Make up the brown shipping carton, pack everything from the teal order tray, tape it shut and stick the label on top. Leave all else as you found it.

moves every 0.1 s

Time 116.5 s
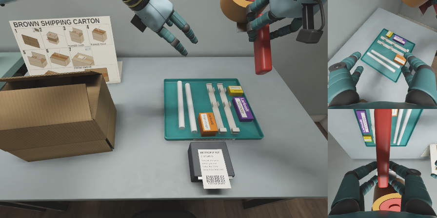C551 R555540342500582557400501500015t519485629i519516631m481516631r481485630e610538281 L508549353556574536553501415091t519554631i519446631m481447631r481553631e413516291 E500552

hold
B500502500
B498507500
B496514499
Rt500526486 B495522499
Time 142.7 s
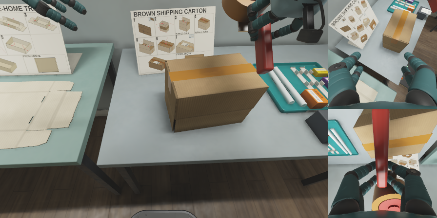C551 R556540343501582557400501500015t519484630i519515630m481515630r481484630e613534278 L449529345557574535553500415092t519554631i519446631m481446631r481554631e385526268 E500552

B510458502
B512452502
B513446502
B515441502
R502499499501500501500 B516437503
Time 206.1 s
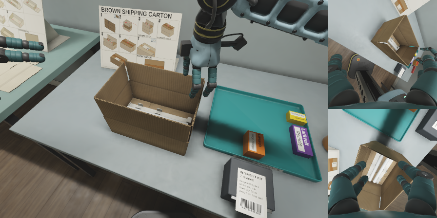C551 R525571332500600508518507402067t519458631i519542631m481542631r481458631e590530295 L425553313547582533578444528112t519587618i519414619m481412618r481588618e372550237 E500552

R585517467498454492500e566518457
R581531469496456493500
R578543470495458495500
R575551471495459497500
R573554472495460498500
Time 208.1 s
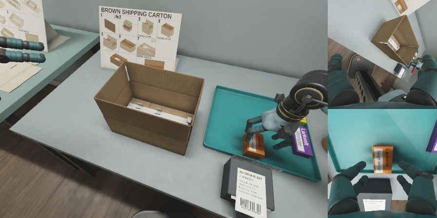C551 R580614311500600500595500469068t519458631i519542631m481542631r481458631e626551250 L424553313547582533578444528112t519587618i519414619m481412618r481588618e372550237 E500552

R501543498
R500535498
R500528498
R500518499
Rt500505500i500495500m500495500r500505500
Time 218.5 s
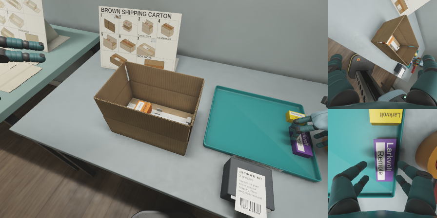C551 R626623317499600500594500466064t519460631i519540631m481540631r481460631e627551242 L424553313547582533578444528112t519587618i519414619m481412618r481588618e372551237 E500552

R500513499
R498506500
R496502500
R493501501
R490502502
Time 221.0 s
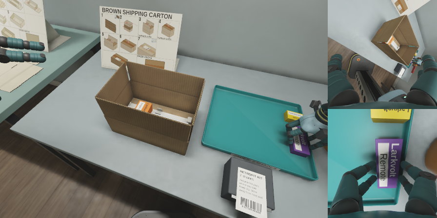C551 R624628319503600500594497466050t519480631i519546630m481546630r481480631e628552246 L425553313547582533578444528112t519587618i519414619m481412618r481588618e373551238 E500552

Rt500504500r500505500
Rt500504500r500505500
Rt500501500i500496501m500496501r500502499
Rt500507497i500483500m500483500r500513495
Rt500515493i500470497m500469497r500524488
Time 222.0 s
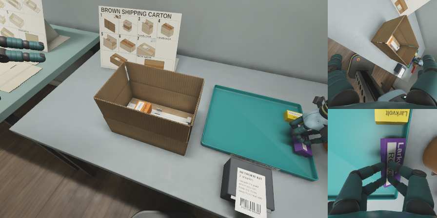C551 R622623318501600500594499466006t519499624i519521628m481520627r481501623e627551244 L424553313547582533578444528112t519587618i519414619m481412618r481588618e372550237 E500552

R449443506t500508499i500484495m500485496r500514494
R436441507t500508499i500491497m500487496r500510497
R429444509t500490508i500507505m500503504r500486511
R446459506t500493507i500504505r500488510
R468476503t500495505m500500502
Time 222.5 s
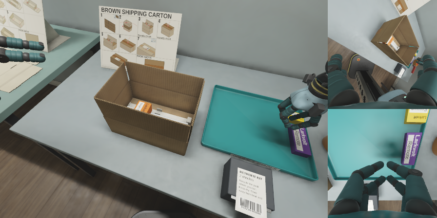C551 R598601321500600501594500466006t519495630i519517630m481518630r481498629e626550249 L424553313547582533578444528112t519587618i519414619m481412618r481588618e372551237 E500552

Ri500498501m500498501r500496503
Ri500496500m500496500
Ri500495500m500496500
Ri500495500m500496500
Rt500496500m500495500r500495500
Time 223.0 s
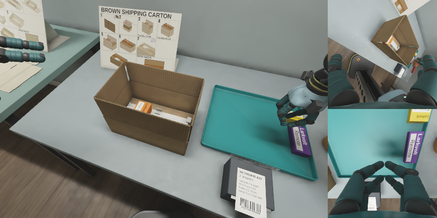C551 R596600322500600500594500466000t519496631i519512631m481514631r481496631e626550251 L424553313547582533578444528112t519587618i519414619m481412618r481588618e372551237 E500552

R508505498t500489500i500502500m500501500r500489500
R519512497
R536522496
R550530495
R559537494
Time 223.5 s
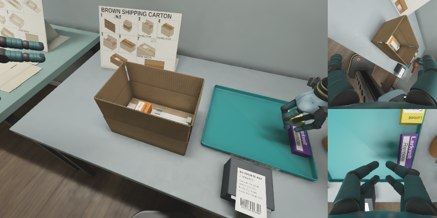C551 R607606321499600500594501466013t519485631i519515631m481515631r481486631e627550247 L424553313547582533578444528112t519587618i519414619m481412618r481588618e372551237 E500552

R564540493
R558540493
R548539494
R532535495
R517529497
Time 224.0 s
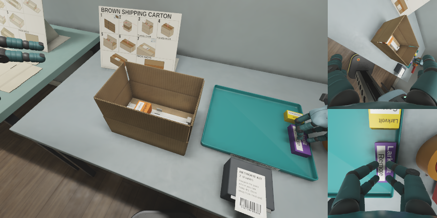C551 R626622319499600500594501466013t519485631i519515631m481515631r481485631e627551244 L424553313547582533578444528112t519587618i519414619m481412618r481588618e372551237 E500552

R507521498
hold
R499505499
R497502500
R494502502
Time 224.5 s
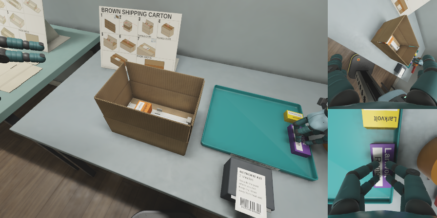C551 R627625319500600500594500466013t519485631i519515631m481516631r481486631e627552245 L424553313547582533578444528112t519587618i519414619m481412618r481588618e372551238 E500552

R490502503
R487502504500500500500t500499501m500499501r500499501
R485502504
R486502504r500498501
R489502503m500498500
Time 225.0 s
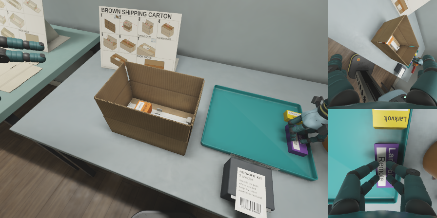C551 R623625321501600500594500466014t519485631i519515631m481517632r481485631e627552246 L424553313547582533578444528112t519587618i519414619m481412618r481588618e372551238 E500552

R492499502m500497500
R495494501t500498500i500502500m500499500r500498500
R497485500t500486500i500514500m500512500r500487500
R499475500t500476499i500525500m500526499r500476499
R499470499m500523499
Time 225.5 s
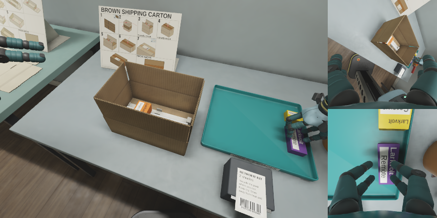C551 R621620321500600500594500466047t519467632i519531632m481531632r481469632e627552246 L424553313547582533578444528112t519587618i519414619m481412618r481588618e372551237 E500552

R500469499t500488499m500514499r500486499
R500474499
R500480499
R500487499
R500493499
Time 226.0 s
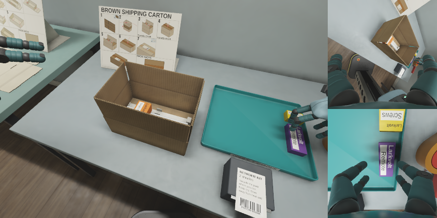C551 R621612321500600500594500466063t519460631i519540631m481540631r481460631e627551245 L424553313547582533578444528112t519587618i519414619m481412618r481588618e372551237 E500552

hold
hold
hold
R495509501
R491519503500501500500
R487529504
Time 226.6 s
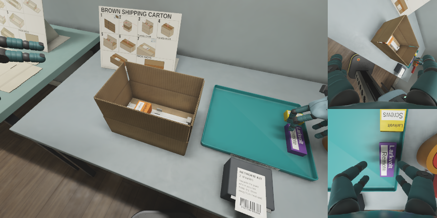C551 R620614322500600500594500465063t519460631i519540631m481540631r481460631e627551246 L424553313547582533578444528112t519587618i519414619m481412618r481588618e372551237 E500552

R486534504500502500500
R489532503
R493526501
R498517500
R499509499
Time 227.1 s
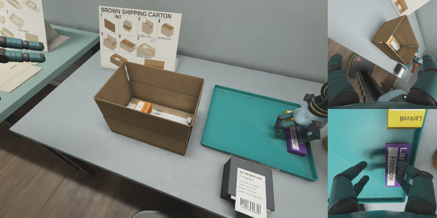C551 R617625323500600500593500464063t519460631i519540631m481540631r481460631e626553249 L424553313547582533578444528112t519587618i519414619m481412618r481588618e372551237 E500552

R498503500
R496502500
R493502502
R490502503
R487502504
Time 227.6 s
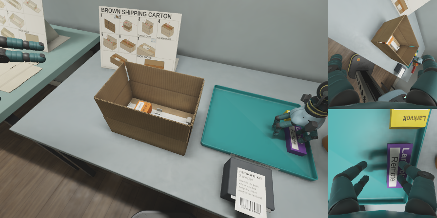C551 R615625324501600500593499464066t519460631i519543631m481542631r481460631e626553250 L424553313547582533578444528112t519587618i519414619m481412618r481588618e372551238 E500552

R486502504i500497500m500497500
R486502504i500496501m500496501
R488501503i500495501m500495501
R492498502i500494501
R496494501m500494500
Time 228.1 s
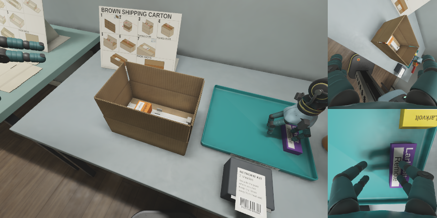C551 R611625325501600500593499464066t519460631i519542631m481542631r481460631e626554252 L424553313547582533578444528112t519587618i519414619m481412618r481588618e372551238 E500552

R505487498i500494500m500495500
R514479494i500498500m500499500
R523474490i500501499m500501500
R526474488i500503500m500502500 L500499498
R523479490m500502500
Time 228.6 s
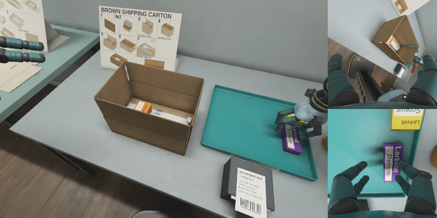C551 R616618323500600500593500464062t519460631i519539631m481539631r481460631e626552248 L424553313547582533578444528112t519587618i519414619m481412618r481588618e372551237 E500552

R517486493
R509492496
hold
hold
hold
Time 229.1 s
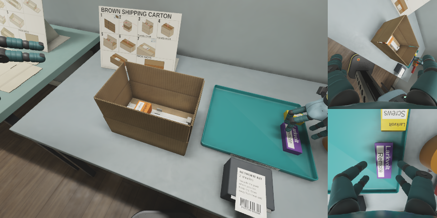C551 R620615322500600500593500464064t519460631i519540631m481540631r481460631e627551246 L424553313547582533578444528112t519587618i519414619m481412618r481588618e372551237 E500552

hold
R501509495
R501520492
R501530490
R500535491500499500500
R500533494
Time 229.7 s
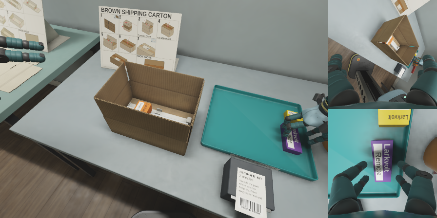C551 R620622320500600500593500464064t519460631i519540631m481540631r481460631e627552245 L424553313547582533578444528112t519587618i519414619m481412618r481588618e372551237 E500552

R500528496
R500519498
Rt500505500i500496500m500495500r500505500
hold
Rt500505500i500496500m500495500r500505500
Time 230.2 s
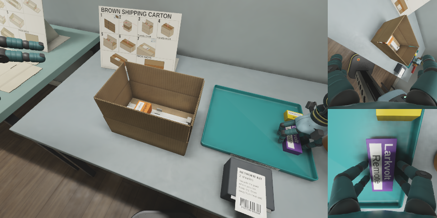C551 R620630319500600500593500465058t519464631i519538632m481537631r481463631e627553246 L424553313547582533578444528112t519587618i519414619m481412618r481588618e372551237 E500552

Rt500505500i500495500m500495500r500505500
Rt500505500i500495500m500495500r500505500
Rt500505500i500495499m500495499r500505500
Rt500505500i500495500m500495500r500505500
Rt500499500i500499500m500499500r500500501
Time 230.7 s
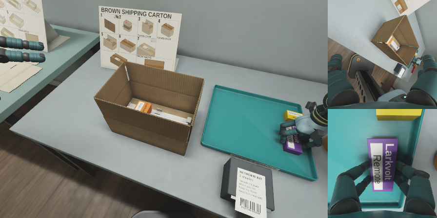C551 R620630319500600500594500465048t519469631i519533631m481532631r481468631e627553246 L424553313547582533578444528112t519587618i519414619m481412618r481588618e372551237 E500552

Rt500507499i500487498m500487498r500512498
Rt500516496i500475493m500475493r500525493
R500497499t500523493i500466488m500466488r500534488
R500485499r500533488
R497471500
R484455502
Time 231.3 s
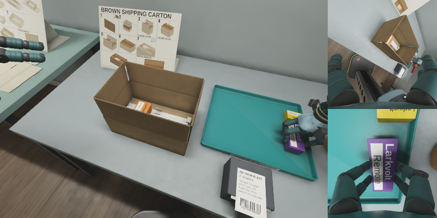C551 R620625319500600500593500465043t519471630i519530631m481530631r481471631e627552245 L424553313547582533578444528112t519587618i519414619m481412618r481588618e372551237 E500552

R468445504m500467488
R449441506
R436442508
R428443509e495495531 Le499500500
R425444509e492492539 Le499500500
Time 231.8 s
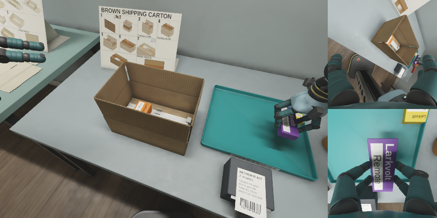C551 R599604322500600501593500464043t519471630i519530631m481530631r481471631e626551249 L424553313547582533578444528112t519587618i519414619m481412618r481588618e372551237 E500552

R424444509e488489546 Le499500500
R422446509e483488552
R420449509e478486556
R417454510500499500500e470483561
R414460510
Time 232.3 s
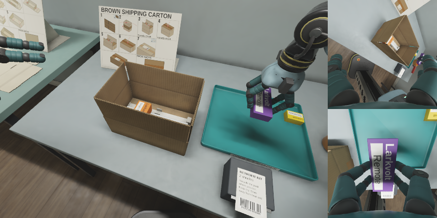C551 R569584326501600500594500465043t519471630i519530631m481530631r481471631e620546268 L424553313547582533578444528112t519587618i519414619m481412618r481588618e372551238 E500552

R411466511
R409474510
R407480511500499501500
R406485511e434484551
R406488511e427483545
